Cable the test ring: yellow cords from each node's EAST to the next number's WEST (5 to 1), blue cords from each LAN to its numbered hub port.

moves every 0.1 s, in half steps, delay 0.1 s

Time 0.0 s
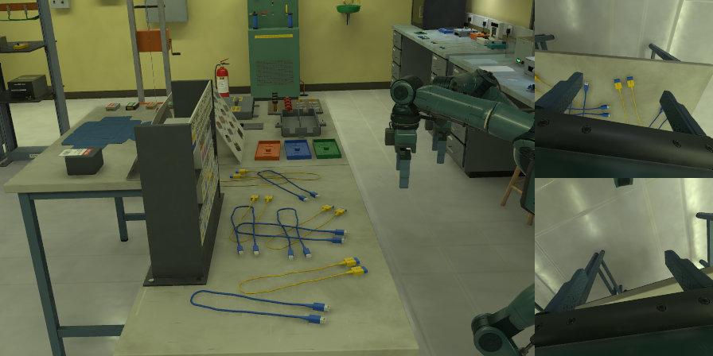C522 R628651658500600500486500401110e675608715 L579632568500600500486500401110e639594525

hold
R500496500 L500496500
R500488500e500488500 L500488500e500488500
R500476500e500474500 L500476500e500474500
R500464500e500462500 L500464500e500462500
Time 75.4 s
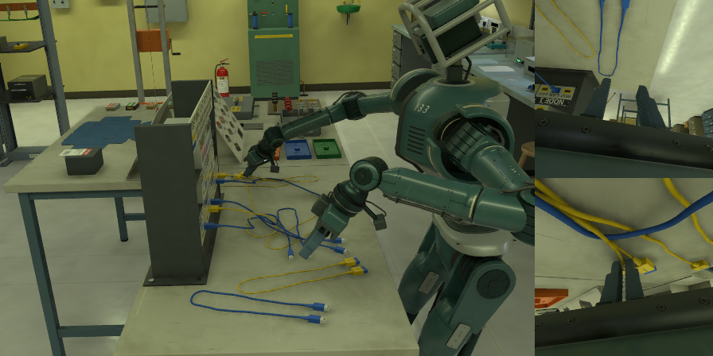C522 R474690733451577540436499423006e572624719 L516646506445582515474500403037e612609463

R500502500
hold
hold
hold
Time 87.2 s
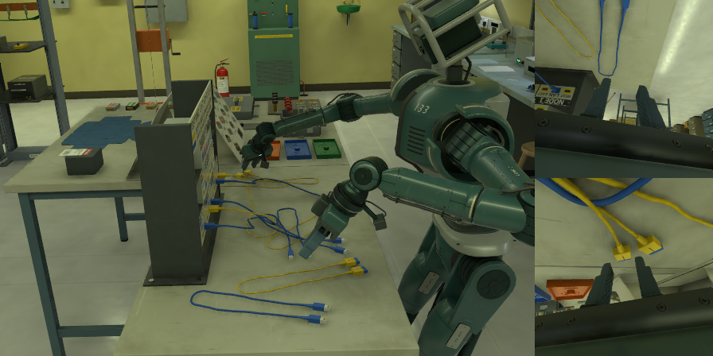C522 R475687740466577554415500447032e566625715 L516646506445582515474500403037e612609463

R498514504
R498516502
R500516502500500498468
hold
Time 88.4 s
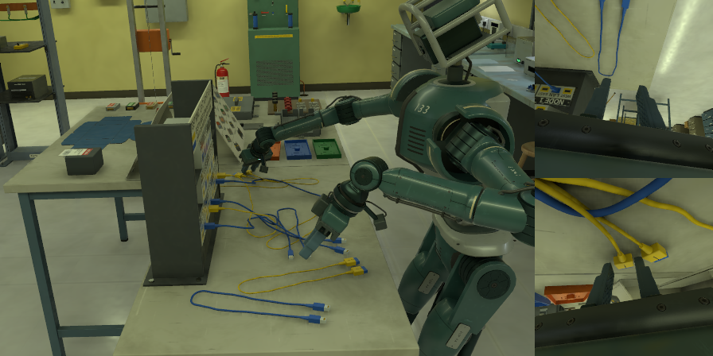C522 R474690741466577554415500447027e565627714 L516646506445582515474500403037e612609463

R500502498506500504500
R502506498510500505500
R502506500510500505500
R502506500506500504500
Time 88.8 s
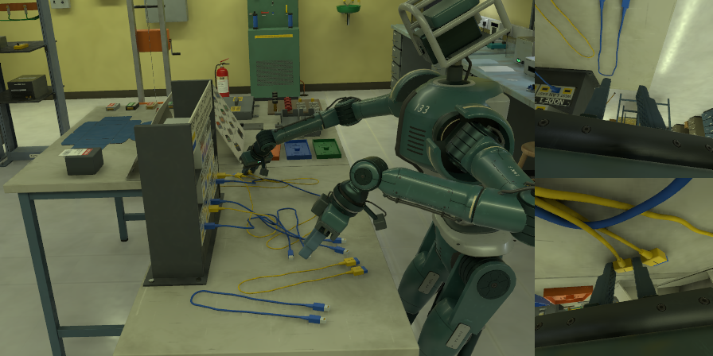C522 R474691741464574557415500447026e565627714 L516646506445582515474500403037e612609463

Re498496502
hold
R500506500500500498474
hold
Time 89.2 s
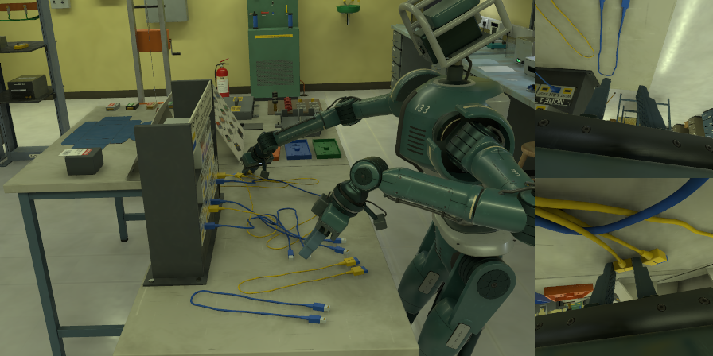C522 R474691741462571559415499447026e565627714 L516646506444582515474500403037e612609463

hold
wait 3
R502498500
R502488500
R504464502
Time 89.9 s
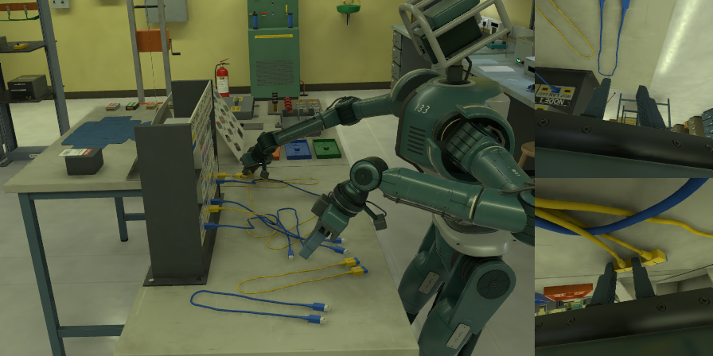C522 R474691740463571559415500447023e565627714 L516646506445582515474500403037e612609463

R506442500
R514424497
R521416490500498500500
R523422470500490500500
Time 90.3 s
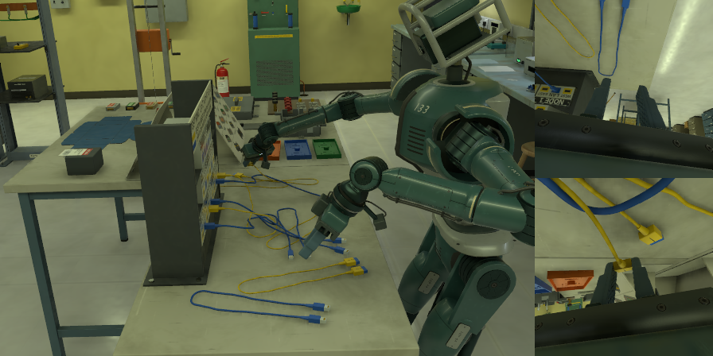C522 R476680740463571559415500447023e569622718 L516646506445582515474500403037e612609463

R519436445500482500500
R509460416502474500500e519482514
R499480394502466502500e507488507
R492494377502460502500
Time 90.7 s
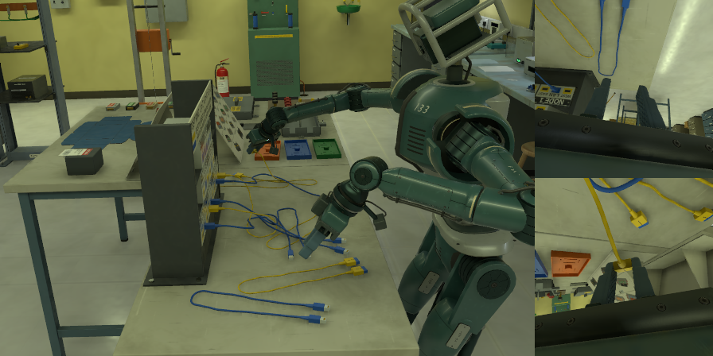C522 R480666730455571555423500437023e575617723 L516646506445582515474500403037e612609463

R490498371502458502500
R489500367502458502500
R491502367502458502500
R491500367502458502500e475510484
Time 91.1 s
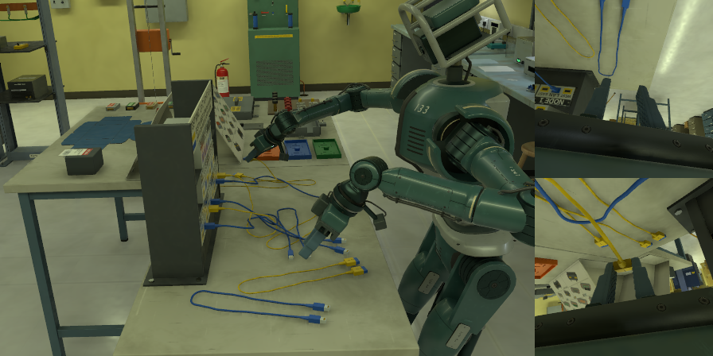C522 R478665703440569540445500417023e574618722 L516646506445582515474500403037e612609463

R491498367500458504500e471506482
R493500365500458504500e468510477
R493502367500458504500e464514473
R488502379500462502500e462512471
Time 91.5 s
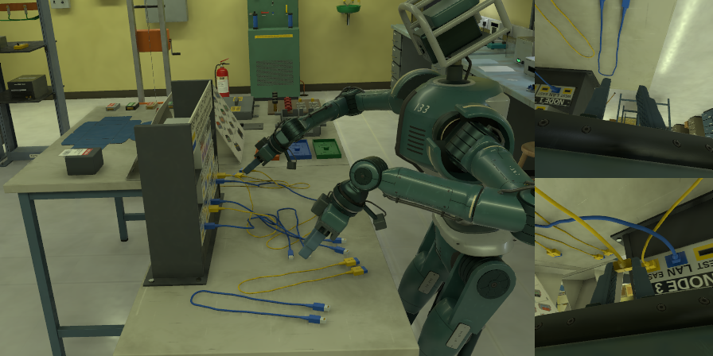C522 R477665674428567520473500404023e568620718 L516646506445582515474500403037e612609463

R480502396500466502500
R468504425500476502500
R458510452500484502500
R452510478
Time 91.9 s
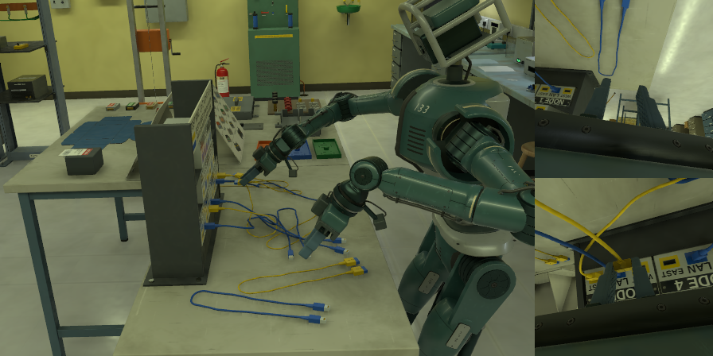C522 R474666652425566502497500400023e560623711 L516646506445582515474500403037e612609463

R454510494
R464506501
R478504502
R490502501
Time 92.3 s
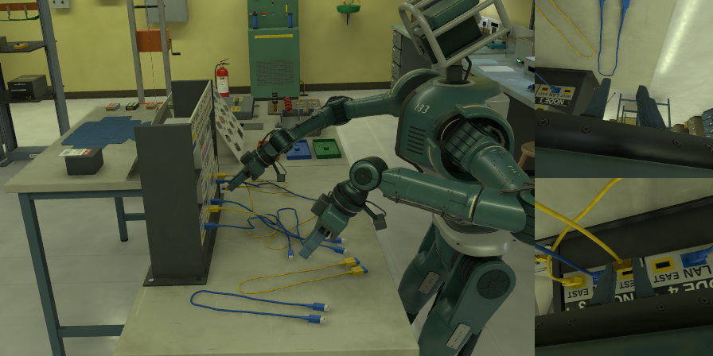C522 R464668649424566500500500400023e555624706 L516646506445582515474500403037e612609463

hold
R500500500
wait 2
R494496500500498502500
R486494499
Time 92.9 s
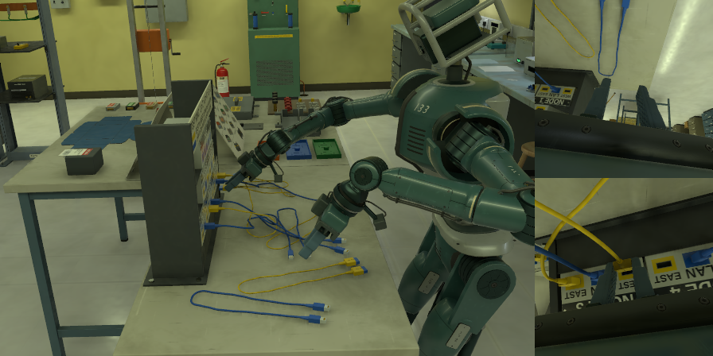C522 R463668649424565500500500400023e555625705 L516646506445582515474500403037e612609463

R484496499
R488498499
R490500499
R488500499
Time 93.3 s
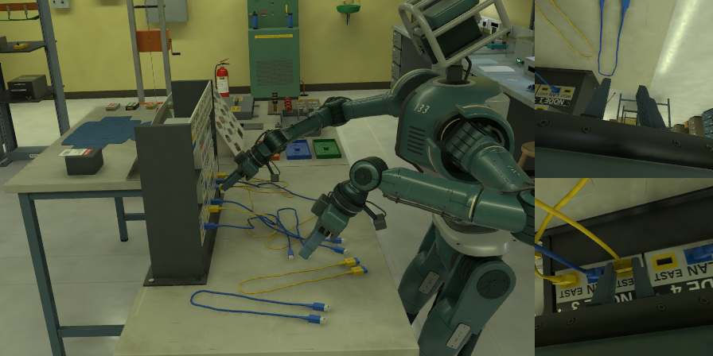C522 R460667649424565499501500400023e554625704 L516646506445582515474500403037e612609463

R484500499
R482502501
R478502502e489494489
R474504502
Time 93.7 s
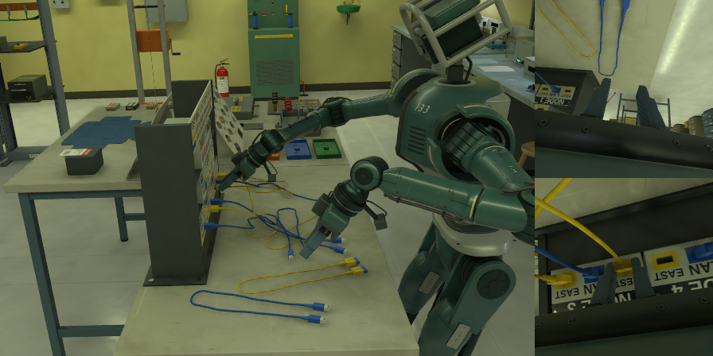C522 R458667648424565499501499400023e552625702 L516646506444582515474500403037e612609463

R472504502
R472506502
hold
R480504502
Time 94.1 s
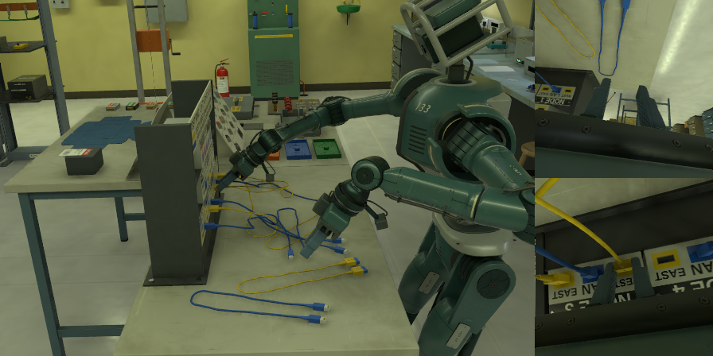C522 R457667648425566499501500400023e551624701 L517645506444582515474500403037e612608463

R488502501
R494500502
R496500502
hold
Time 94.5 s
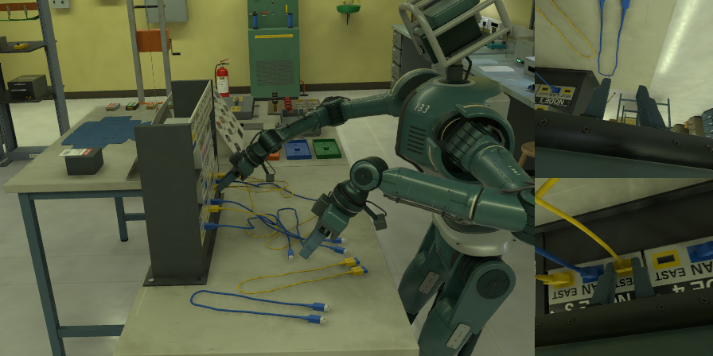C522 R457667648424565499501500400023e551624702 L516646506445582515474500403037e613609463

R494500500
hold
hold
R498500500
R500500500500500502512
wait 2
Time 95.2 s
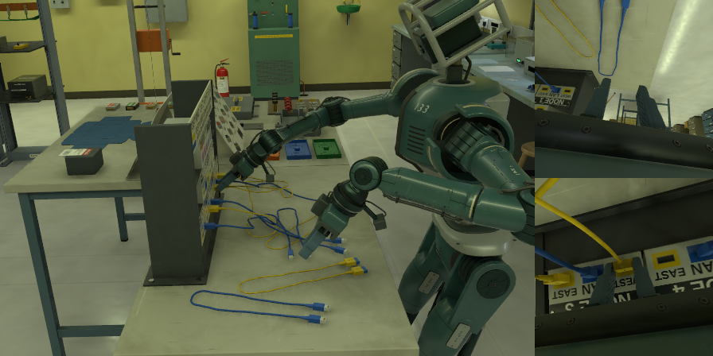C522 R457667648424565499501499400030e552624702 L516646506445582515474500403037e612608463

hold
R502500500
R504496500
R508490499
R520480500
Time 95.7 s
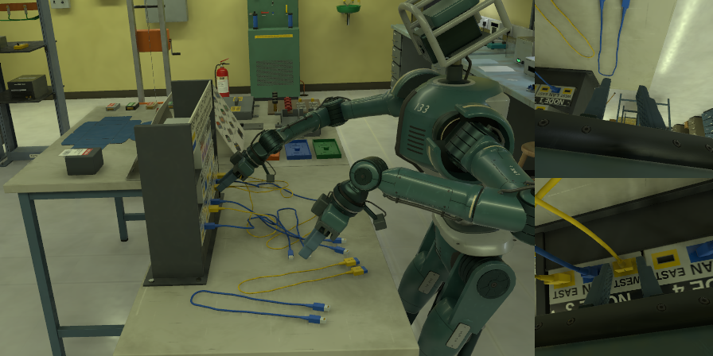C522 R457667648424565499501500400035e552624702 L516646506445582515474500403037e612608463

R536474501
R558474503500500498500
R578476506500498498500e537482543
R591478521500496496500
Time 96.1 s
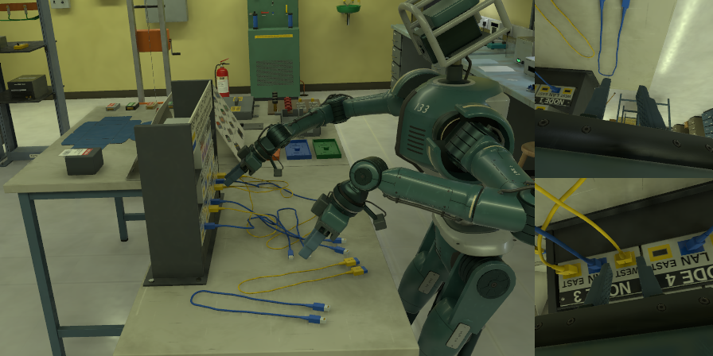C522 R465662649424565499501499400035e555622707 L516646506445582515474500403037e612608463

R595478538501494492500
R594478556501490488500
R587476569501486486500
R584472577501484484500
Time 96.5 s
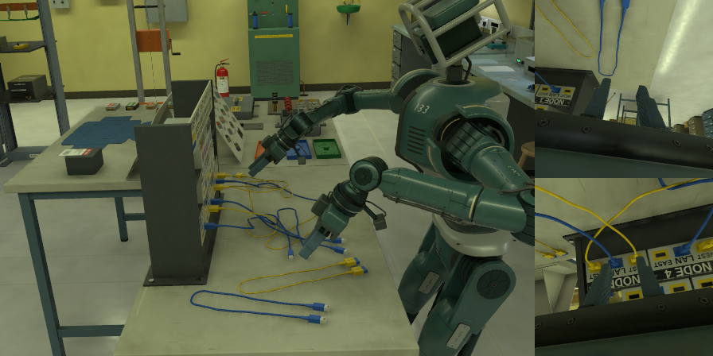C522 R484657656427568496506500400035e569617719 L516646506445582515474500403037e612609463

R582472581501484484500
R582470583501486484500
R580472581501486484500
R572472572501486486500
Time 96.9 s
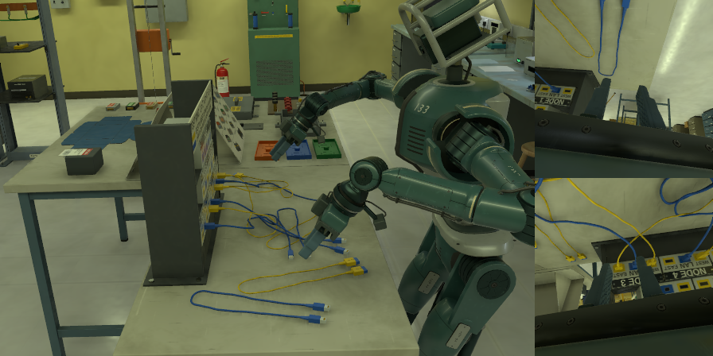C522 R501651673436576490517500401035e592608730 L516646506445582515474500403037e612609463

R561478563501488490500
R544484546501492492500
R528490530502494494500
R513496515
